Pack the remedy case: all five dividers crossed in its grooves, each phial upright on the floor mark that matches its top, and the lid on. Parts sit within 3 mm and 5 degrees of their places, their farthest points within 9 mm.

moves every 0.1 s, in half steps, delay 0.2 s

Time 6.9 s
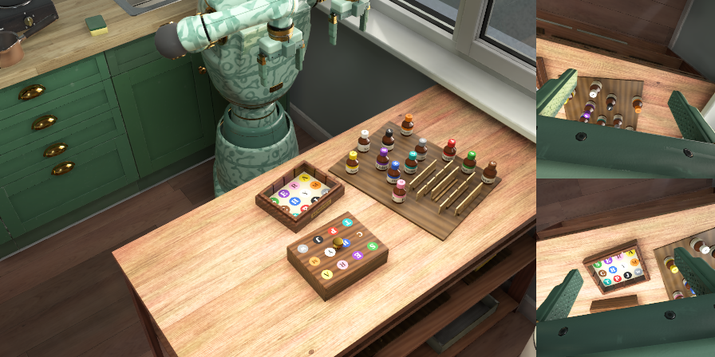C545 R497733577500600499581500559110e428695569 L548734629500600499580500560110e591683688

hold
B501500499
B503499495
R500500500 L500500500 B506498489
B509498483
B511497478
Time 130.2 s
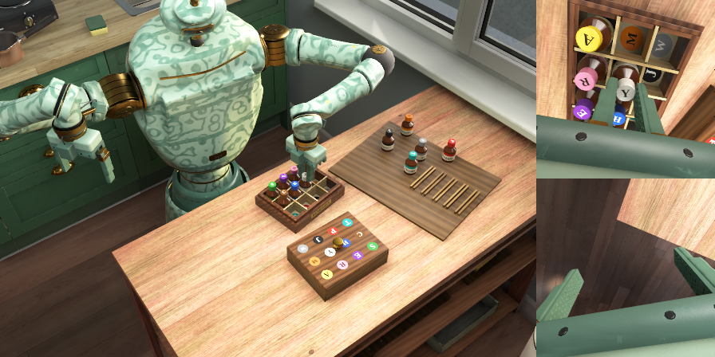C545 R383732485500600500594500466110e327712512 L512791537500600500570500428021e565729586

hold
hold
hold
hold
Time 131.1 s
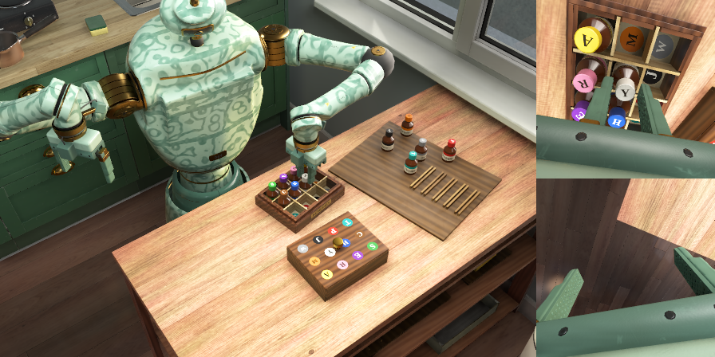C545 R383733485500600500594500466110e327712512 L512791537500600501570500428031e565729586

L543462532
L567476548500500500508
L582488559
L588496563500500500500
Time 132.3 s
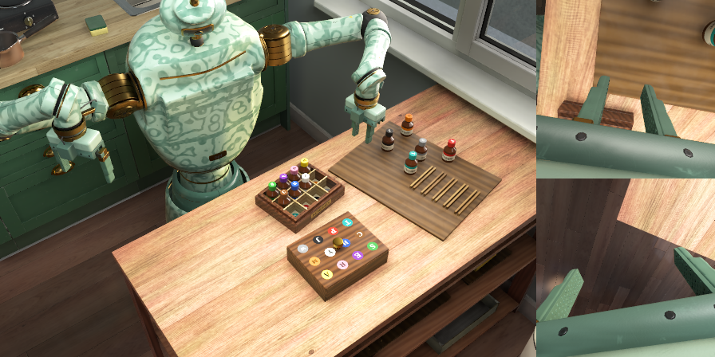C545 R383732485500600500594500466110e327712512 L558782568500600499570500428039e568729639

L576506553
L561510544
L540512529
L522512517
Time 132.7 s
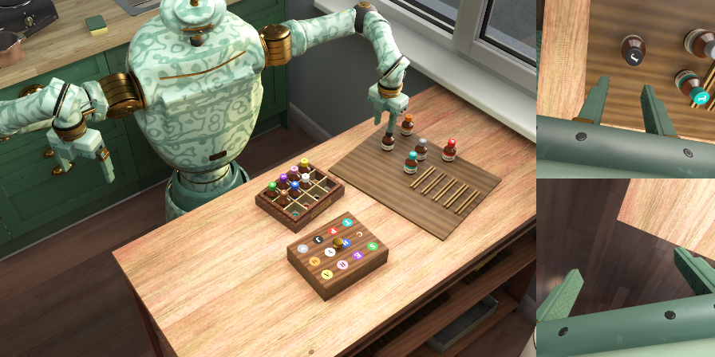C545 R383732485500600500594500466110e327712512 L575783581500600500570500428039e563731652

L509508507
hold
hold
hold
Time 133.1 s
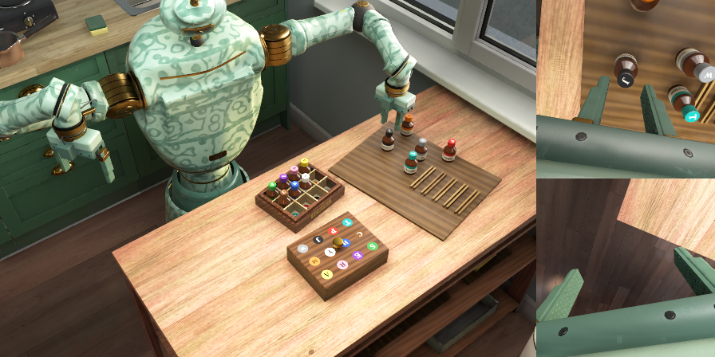C545 R383732485500600500594500466110e327712512 L580785584500600500570500428039e561731654

hold
hold
L500498500
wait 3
L498510501
L497524499
L500530500
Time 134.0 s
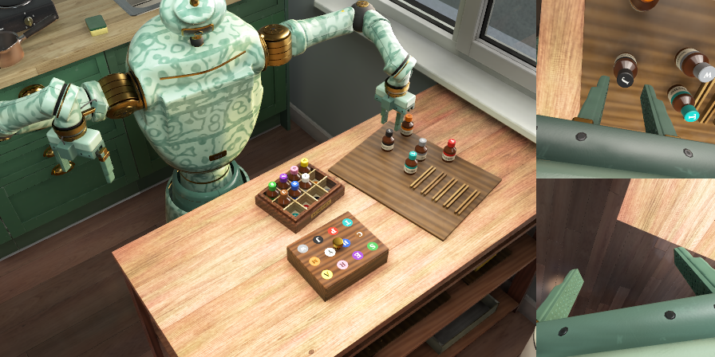C545 R383732485500600500594500466110e327712512 L580785584500600500570500428039e562731654

L500530500
L498522501
L500514500500500500473
hold
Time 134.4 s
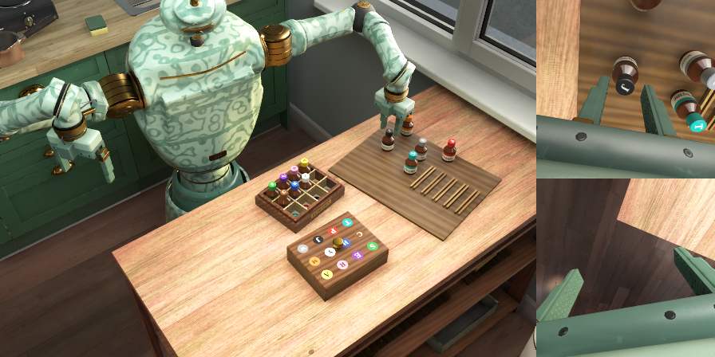C545 R383732485500600500594500466110e327712512 L580791583500600500570500428039e562731654

L501502502
hold
hold
L498500501
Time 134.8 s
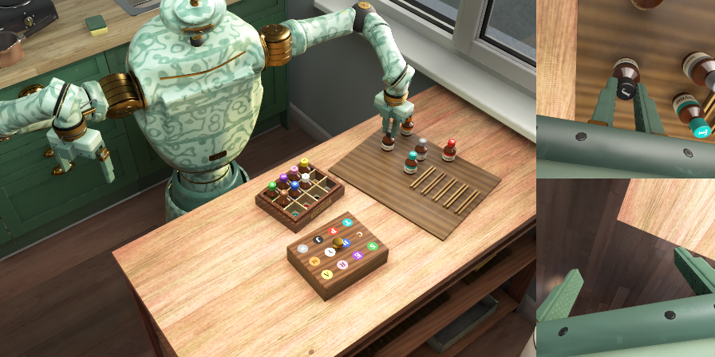C545 R383732485500600500594500466110e327712512 L580793583500600500570500428021e562731654

hold
hold
hold
L500488500
L500474500
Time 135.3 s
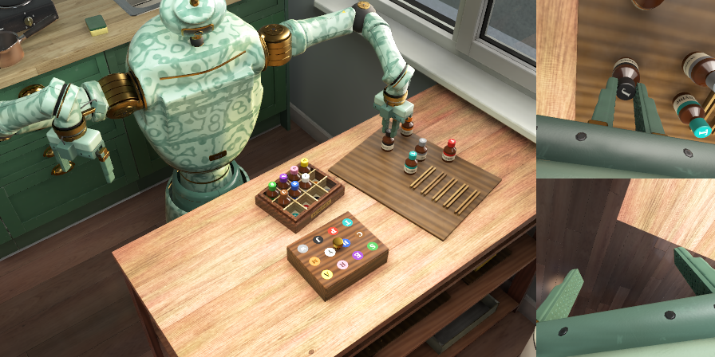C545 R383732485500600500594500466110e327712512 L580793583500600500570500428021e562731654

L500448500
L497426499
L487418490
L475422476
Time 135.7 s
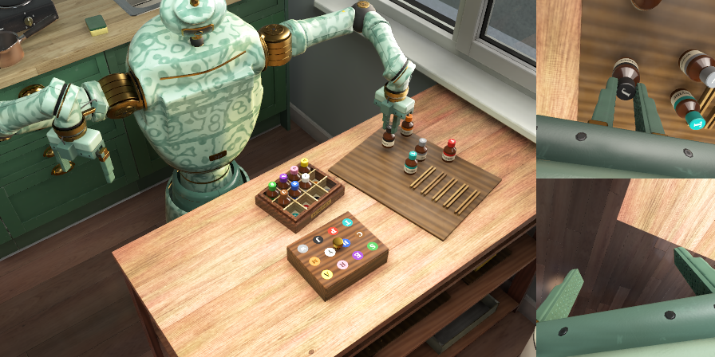C545 R383732485500600500594500466110e327712512 L580787583500600500570500429021e562731654

L454438456
L437458441
L427478432
L421490428e525484429
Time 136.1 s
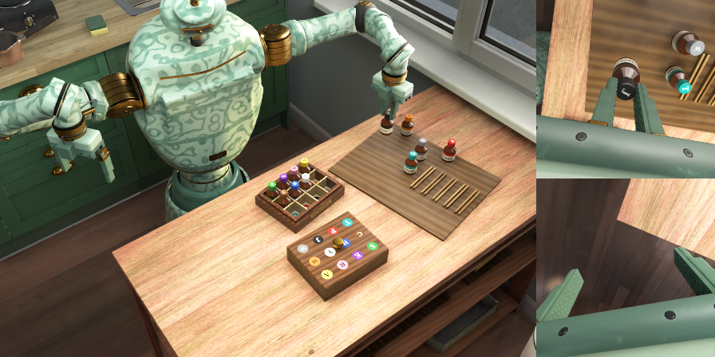C545 R383732485500600500594500466110e327712512 L574771578501600500570500429021e564729649

L421496428e521478424
L421498428
L421500426
L422498426
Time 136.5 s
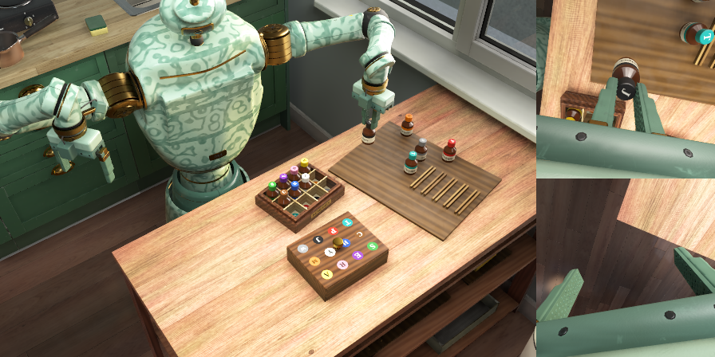C545 R383732485500600500594500466110e327712513 L558768563501600500570500429021e569726634

L421498426
L421498428
L423500428
L426502431
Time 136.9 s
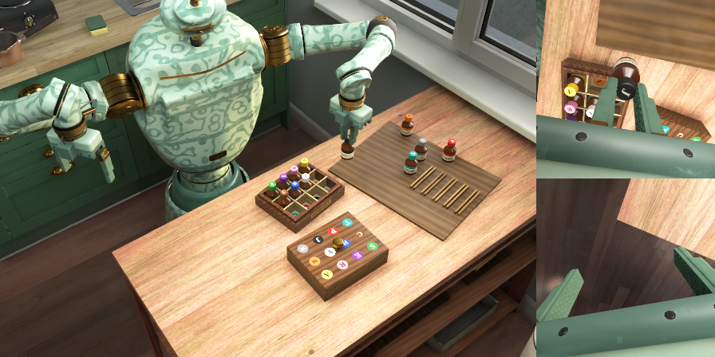C545 R383732485500600500594500466110e327712512 L540768548500600501570500429021e571723613

L435506440
L448510452
L468512470
L482512483
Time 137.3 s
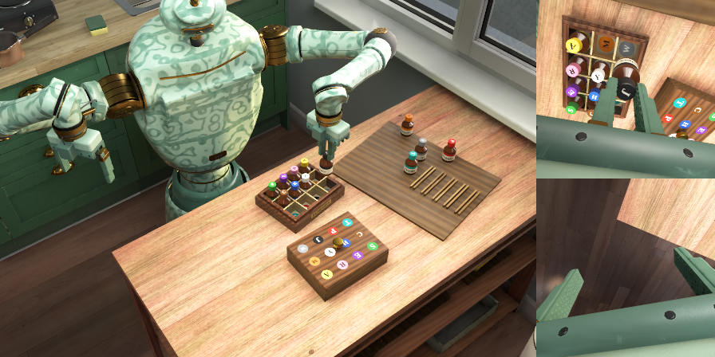C545 R383733485500600500594500466110e327712512 L524769533500600501570500428021e566720592

hold
hold
hold
L500500500
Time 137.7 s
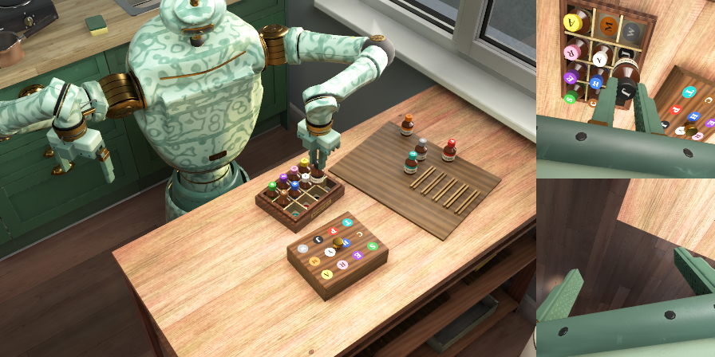C545 R383732485500600500594500466110e327712512 L520771529500600500570500428021e564721586

hold
L500508500
L499520503
L499538503499498498500
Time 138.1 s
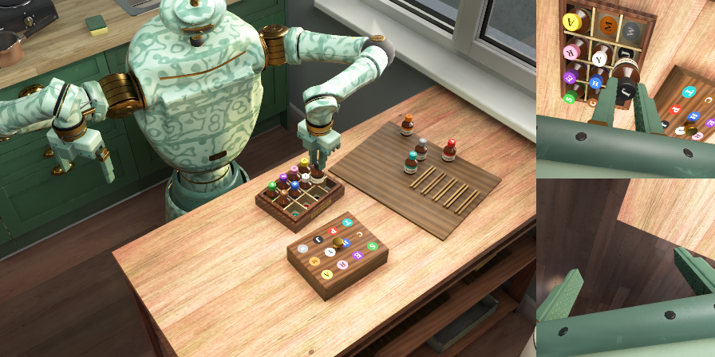C545 R383733485500600500594500466110e327712512 L520771528500600500570500428021e564721586

L500550500
L500550500500500500500
L501544502
L499538503
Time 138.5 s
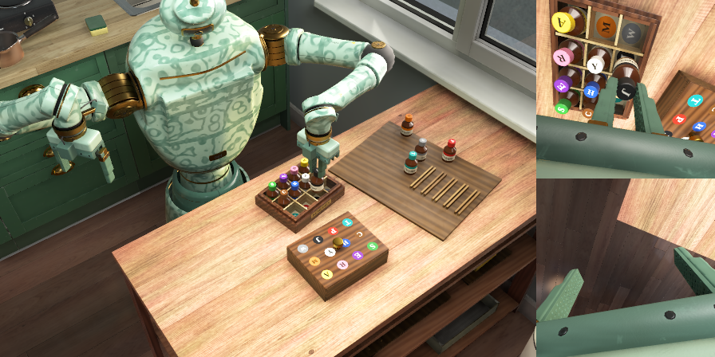C545 R383733485500600500594500466110e327712512 L520780528500600500570500429021e565725586

L499536503
L501532502
L501524502
L500516500
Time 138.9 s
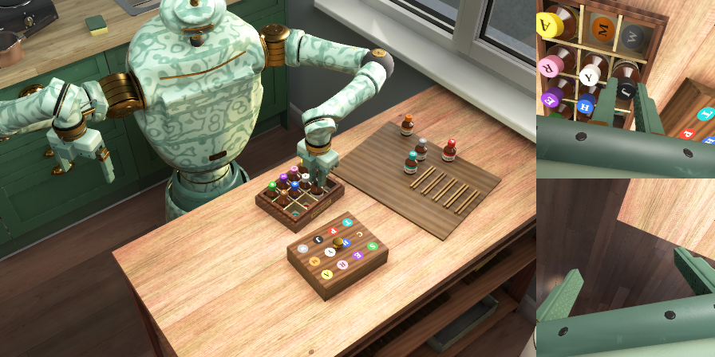C545 R383732485500600500594500466110e327712512 L519789529500600500570500429021e565731586

L500510500500500500510
hold
hold
hold
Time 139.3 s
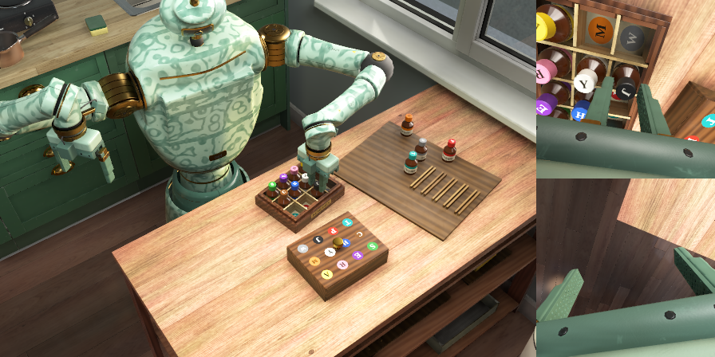C545 R383732485500600500594500466110e327712512 L520792528500600500570500429031e565734586

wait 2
L498488501
L501474502
L510462504
L526456511
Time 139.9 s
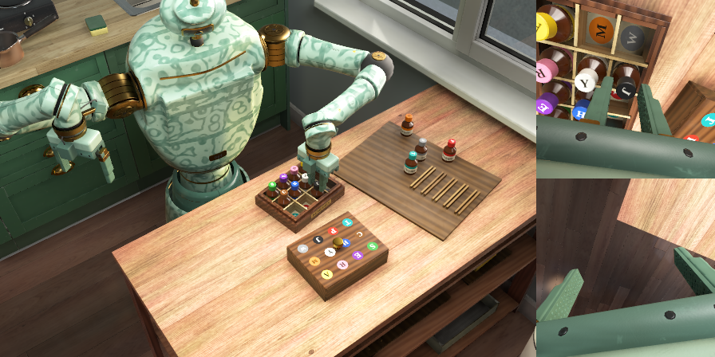C545 R383733485500600500594500466110e327712512 L519791528500600500570500429031e565733586

L552462522
L576474532500500500507
L590486537
L596494539
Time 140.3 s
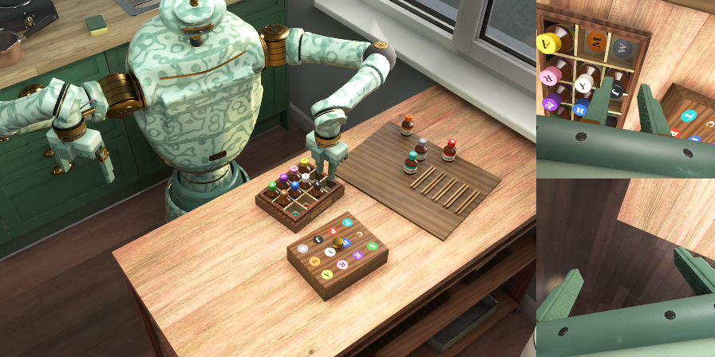C545 R383733485500600500594500466110e327712512 L528783532500600500570500429031e567729591

L598498540
L598500540
L596500539
L597500538
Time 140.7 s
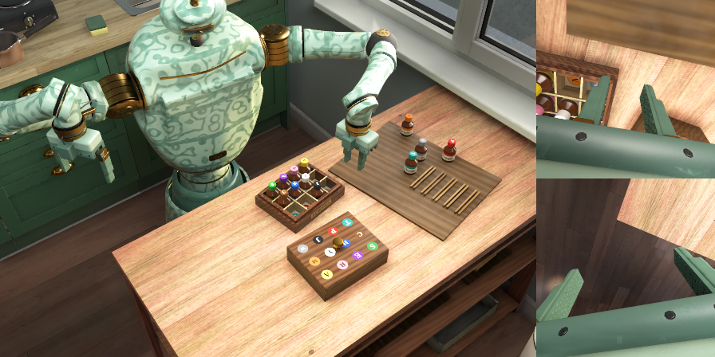C545 R383733485500600500594500466110e327712512 L549782540500600500570500429038e571729608

L598498540
L596500541
L596500539
L592502536
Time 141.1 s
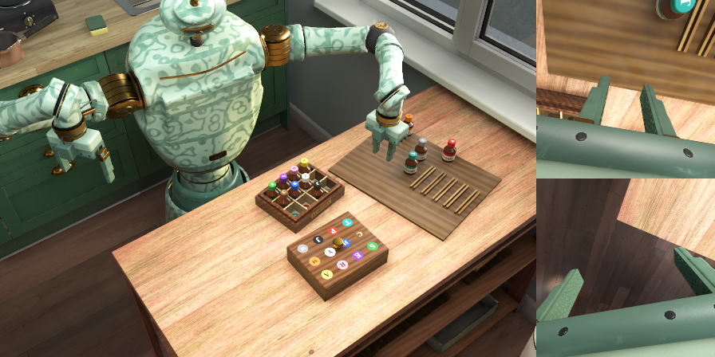C545 R383732485500600500594500466110e327712512 L570782548500600500570500429038e571731620

L577506531
L562508525
L538510515
L520512507
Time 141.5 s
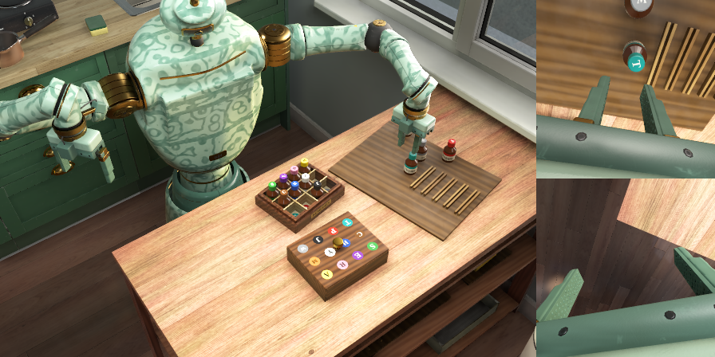C545 R383732485500600500594500466110e327712512 L589783555500600500570500429038e571732626

L508508503
hold
hold
L498506501
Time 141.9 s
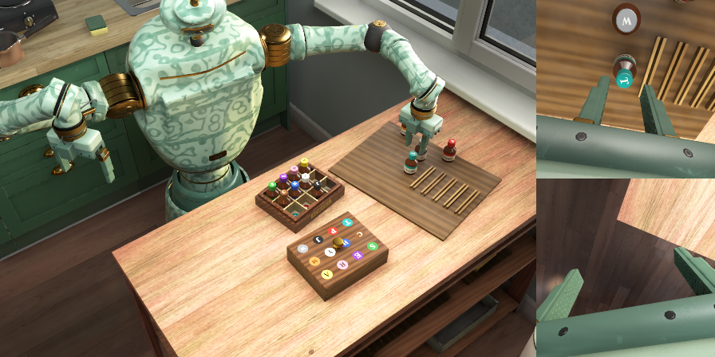C545 R383732485500600500594500466110e327712512 L593785557500600500570500429038e571732626

L497514499
L497522499
L498526501
L498524501
L498520501
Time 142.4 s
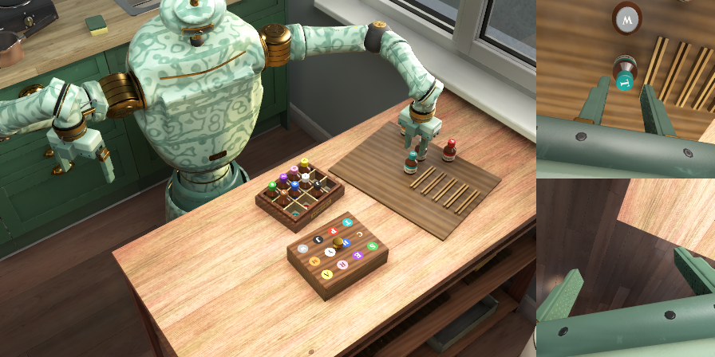C545 R383732485500600500594500466110e327712512 L593788557500600500570500429038e571733626

L498512501
L500508500
hold
hold
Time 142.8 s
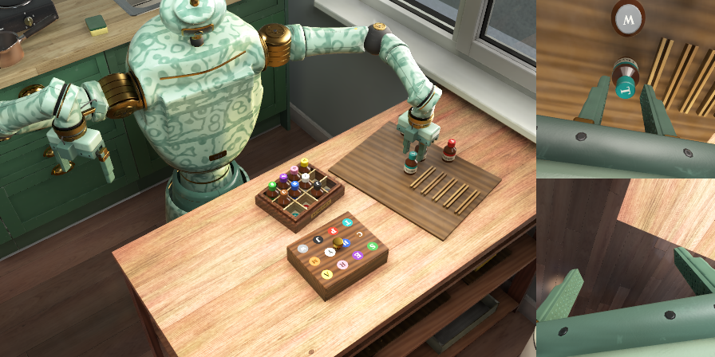C545 R383732485500600500594500466110e327712512 L592792557500600500570500429038e570734626

L499498503498500501474
L499500503
hold
hold
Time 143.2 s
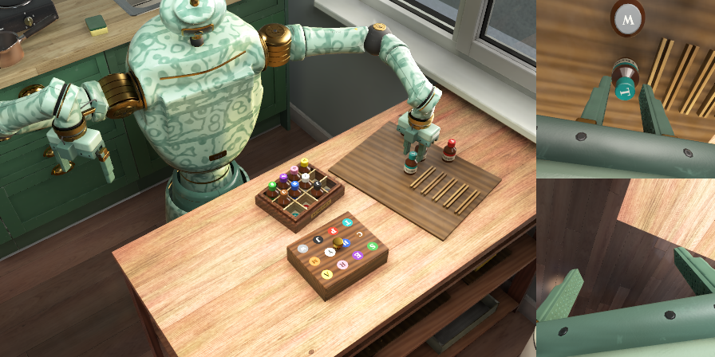C545 R383733485500600500594500466110e327712512 L593793557500600500570500429021e570735626

hold
L500500500
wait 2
L500488500
L500472500
L498444501
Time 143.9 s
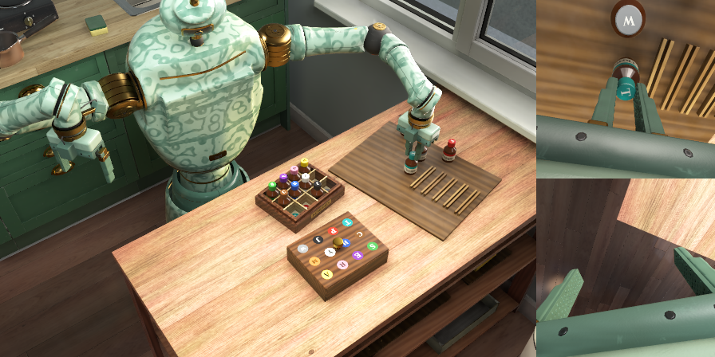C545 R383733485500600500594500466110e327712512 L593793557500600500570500429021e570735626

L495420498
L481414490
L462420481
L437440467e502474478
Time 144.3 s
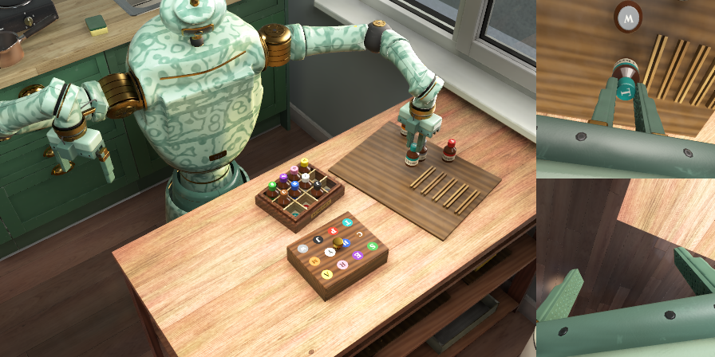C545 R383732485500600500594500466110e327712512 L592782556500600499570499429021e570732627

L415462457e501476471
L403480453
L399492453501502502500
L398498451
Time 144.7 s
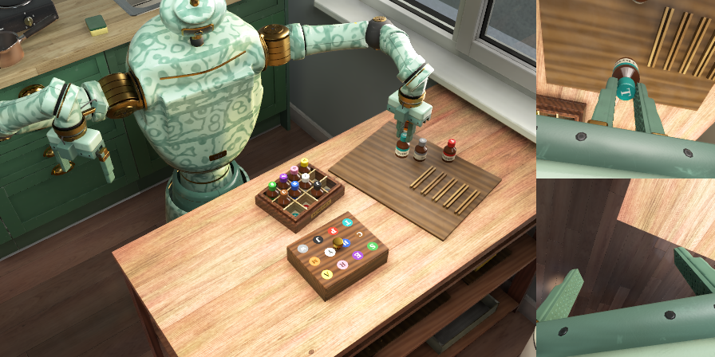C545 R383732485500600500594500466110e327712512 L580769550501600499570499429021e571727622

L397500449
L400500450
L398498451500500500500
L397498449
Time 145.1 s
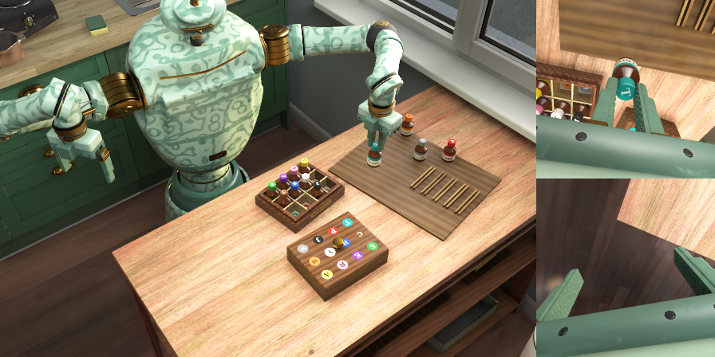C545 R383732485500600500594500466110e327712512 L558768540500600500570500428021e571725611

L400498450
L400500450
L400498450
L402498451
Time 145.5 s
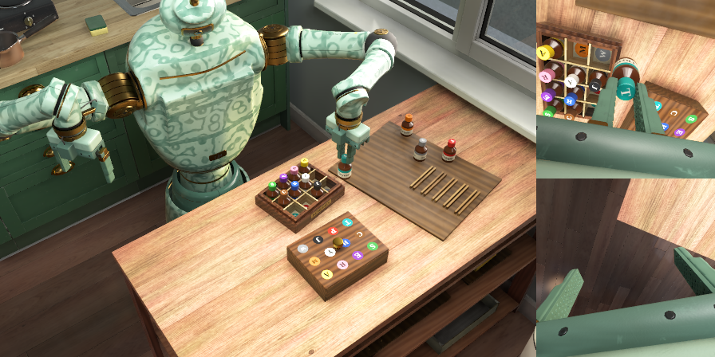C545 R383733485500600500594500466110e327712512 L536768529501600500570500428021e567722594

L405500452
L416506458
L433508467
L457510479
